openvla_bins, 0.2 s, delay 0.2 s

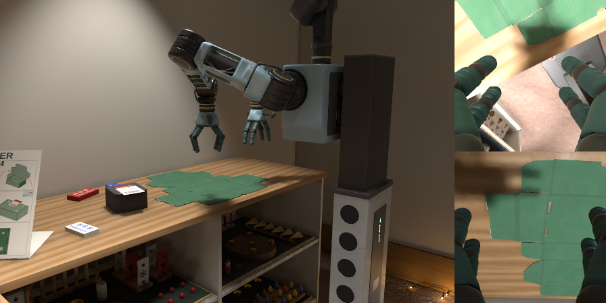R 131 -52 1749, 1 98 18, -64 14 -76, 112, tips 19 -66 131, 19 66 131, -19 66 131, -19 -66 131. L -75 -15 1486, -1 98 18, 95 -5 30, 63, tips 19 38 132, 19 -41 132, -19 -41 132, -19 41 132. Base. Camera 1230, 0 -98 -18

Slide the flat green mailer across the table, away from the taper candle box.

116 142 125 128 129 129 255 128 128 128 128 128 128 128 128 128 128 128 128 126 136 132 128 171 135 102 128 123 127 128 133 126 128 133 126 128 123 126 128 128 128
